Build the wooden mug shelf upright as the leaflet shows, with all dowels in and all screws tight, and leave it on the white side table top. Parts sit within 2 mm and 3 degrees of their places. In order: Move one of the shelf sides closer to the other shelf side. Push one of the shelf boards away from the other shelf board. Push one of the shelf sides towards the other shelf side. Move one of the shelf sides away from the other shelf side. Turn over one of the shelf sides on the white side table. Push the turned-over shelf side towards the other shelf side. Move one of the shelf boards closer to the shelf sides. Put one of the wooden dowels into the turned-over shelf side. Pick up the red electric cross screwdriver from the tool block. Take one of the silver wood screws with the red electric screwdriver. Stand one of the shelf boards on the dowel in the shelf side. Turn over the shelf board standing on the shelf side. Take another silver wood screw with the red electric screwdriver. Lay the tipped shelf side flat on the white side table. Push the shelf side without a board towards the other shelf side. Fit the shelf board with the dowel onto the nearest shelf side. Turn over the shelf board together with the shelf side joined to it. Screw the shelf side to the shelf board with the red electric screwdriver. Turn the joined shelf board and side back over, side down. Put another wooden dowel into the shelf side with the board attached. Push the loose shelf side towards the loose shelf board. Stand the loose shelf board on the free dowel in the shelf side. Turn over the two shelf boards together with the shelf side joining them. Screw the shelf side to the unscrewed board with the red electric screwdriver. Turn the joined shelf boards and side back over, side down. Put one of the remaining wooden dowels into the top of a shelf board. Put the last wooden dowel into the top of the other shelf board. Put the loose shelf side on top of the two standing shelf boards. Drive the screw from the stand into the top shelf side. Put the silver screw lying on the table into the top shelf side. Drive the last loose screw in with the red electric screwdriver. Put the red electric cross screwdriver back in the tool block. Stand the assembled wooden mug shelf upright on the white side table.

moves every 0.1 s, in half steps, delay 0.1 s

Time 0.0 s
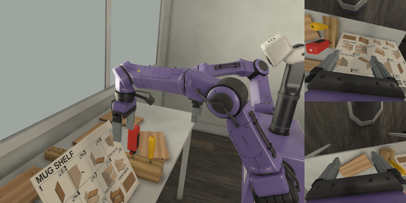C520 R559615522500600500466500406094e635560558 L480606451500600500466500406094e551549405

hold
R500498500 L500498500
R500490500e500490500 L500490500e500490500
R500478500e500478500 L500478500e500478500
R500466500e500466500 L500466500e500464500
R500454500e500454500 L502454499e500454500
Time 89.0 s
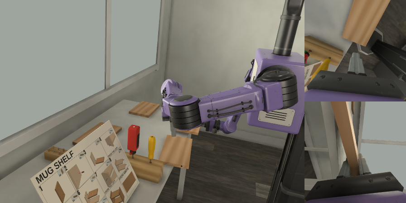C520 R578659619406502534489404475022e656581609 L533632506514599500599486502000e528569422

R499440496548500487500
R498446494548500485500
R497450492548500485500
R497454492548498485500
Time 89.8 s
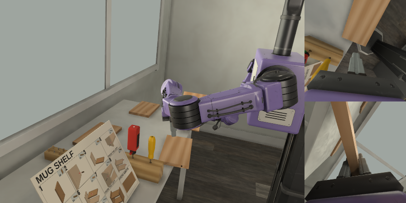C520 R577644617406501534474433430022e659567614 L533632506514599500599486502000e528569422

R497470492548498485500
R497472492546500486500
R497476491546500486500
R497480491548500485500
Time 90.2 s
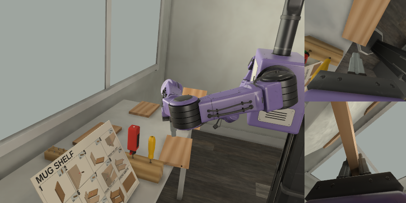C520 R577639616406501533469457415022e660563615 L533632506514599500599486502000e528569422

R499484490548500485500
R499488490548500485500
R499490490546500486500
R497494491546500486500
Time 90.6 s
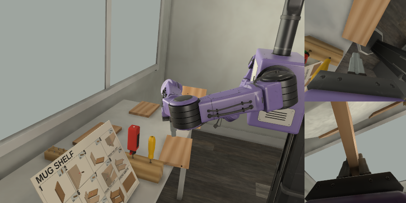C520 R576637615406501534467484407022e660561615 L533632506514599500599486502000e528569422

R497496491546500486500
R497498491548500485500
R497500491548500485500
R499502490548500485500
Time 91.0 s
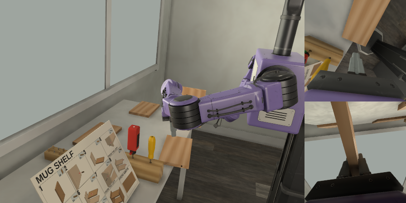C520 R576637613406501534467511406022e660561615 L533632506514599500599486502000e528569422

R499506490546500486500e505512496
R499510490546500486500
R499514492546500486500
R497518492548500485500
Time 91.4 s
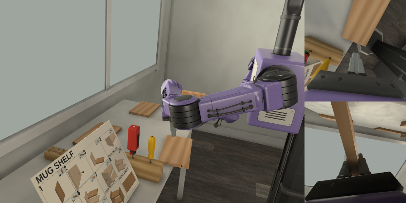C520 R575639612406501534469538413022e660563614 L533632506514599500599486502000e528569422

R497520492547500483500
R497524491547500483500
R499528492547500483500
R499530492548500485500
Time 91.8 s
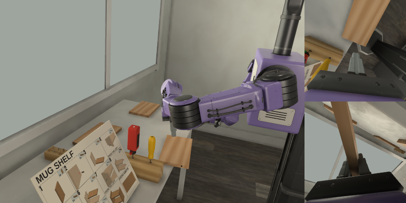C520 R575642611406501534474563426022e660567614 L533632506514599500599486502000e528569422

R499534492546500486500
R499536492546500486500
R500540494545500484500
R498542494547500483500e499540485
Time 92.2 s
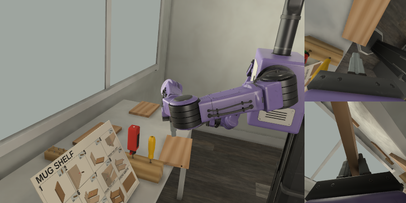C520 R575648610406500534481581445022e659572612 L533632506514599500599486502000e528569422

R498548494547500483500e500546481
R501554496548500485500
R501560496548500485500
R501562496547500483500
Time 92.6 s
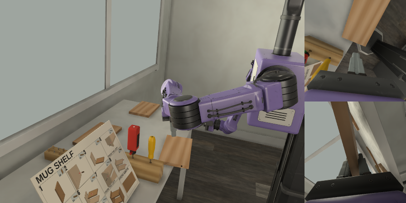C520 R574657609406500534489594469022e658579609 L533632506514599500599486502000e528569422

R501560497547502483500
R501554497543500485500
R501550497532500489500
R501544497519500493500
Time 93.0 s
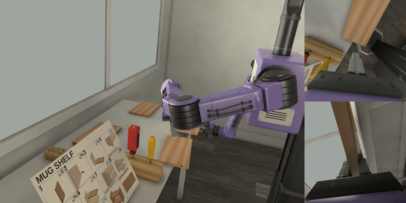C520 R575666609406501534499600494022e656588605 L533632506514599500599486502000e528569422

R501530497
hold
hold
R500498500501500502500
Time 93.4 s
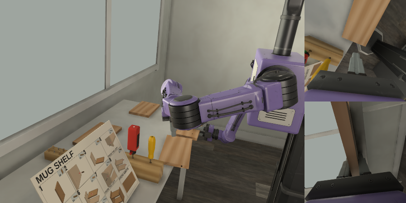C520 R575671609406501534501600500022e655593602 L533632506514599500599486502000e528569422

R500498500
hold
hold
R500498500500500500528
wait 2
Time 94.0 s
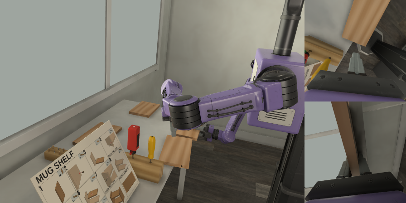C520 R575671609406501534501600500037e654593602 L533632506514599500599486502000e528569422

hold
hold
hold
R530500489500500500534
R560500479e527492497
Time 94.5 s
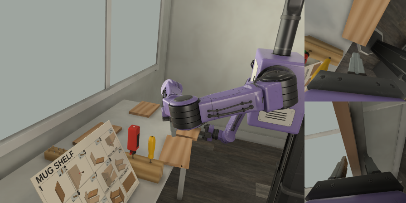C520 R575671609406501534501600500050e654593602 L533632506514599500599486502000e528569422

R584500468e537490496
R588496467499500498500
R566478477496500489500
R538458489491500475500
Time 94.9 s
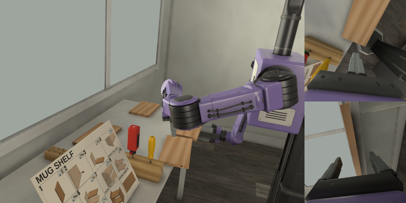C520 R587671604406502534502600500084e659591602 L533632506514599500599486502000e528569422

R508442499489500468500
R489440504487500464500
R473452507491500474500
R463470511494500483500
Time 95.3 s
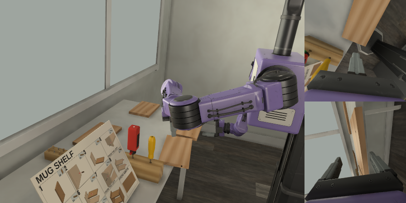C520 R589663604408520534519598494084e662577609 L533632506514599500599486502000e528569422

R456486513
R451494517
R442498521
R428498525
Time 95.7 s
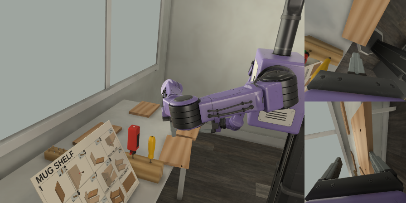C520 R582660606409525533524597492084e661571612 L533631506514599500599486502000e528569422

R421500528
R417500529e486522496
R417500529e485526495
R417500529
